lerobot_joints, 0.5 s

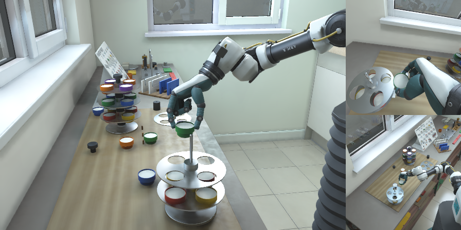R joints -3 66 130 29 -74 99, 469 -393 197, 37 30 -88, 63 -78 0, 29, tips 15 15 124, 15 74 125, 6 45 63, -10 43 56, -22 42 51. Torso joints 316. Base. Camera 983 120 504, -63 -68 -36, -73 68 -1
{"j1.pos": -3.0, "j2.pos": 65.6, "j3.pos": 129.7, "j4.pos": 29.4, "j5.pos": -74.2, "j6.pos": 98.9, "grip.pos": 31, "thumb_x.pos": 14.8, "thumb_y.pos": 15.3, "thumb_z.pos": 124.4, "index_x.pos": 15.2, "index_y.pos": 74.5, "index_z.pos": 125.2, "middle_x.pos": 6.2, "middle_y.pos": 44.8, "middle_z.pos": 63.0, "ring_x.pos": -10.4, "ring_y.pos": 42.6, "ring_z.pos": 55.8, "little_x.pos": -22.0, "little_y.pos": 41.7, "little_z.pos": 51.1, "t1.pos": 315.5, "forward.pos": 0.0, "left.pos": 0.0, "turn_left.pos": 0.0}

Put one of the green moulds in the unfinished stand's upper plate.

{"j1.pos": -3.1, "j2.pos": 65.9, "j3.pos": 130.1, "j4.pos": 29.4, "j5.pos": -74.2, "j6.pos": 99.4, "grip.pos": 15, "thumb_x.pos": 16.0, "thumb_y.pos": 31.0, "thumb_z.pos": 122.3, "index_x.pos": 16.8, "index_y.pos": 59.6, "index_z.pos": 122.2, "middle_x.pos": 6.2, "middle_y.pos": 44.8, "middle_z.pos": 62.9, "ring_x.pos": -10.6, "ring_y.pos": 42.8, "ring_z.pos": 55.5, "little_x.pos": -21.4, "little_y.pos": 40.8, "little_z.pos": 51.8, "t1.pos": 315.6, "forward.pos": 0.3, "left.pos": 0.6, "turn_left.pos": 0.0}
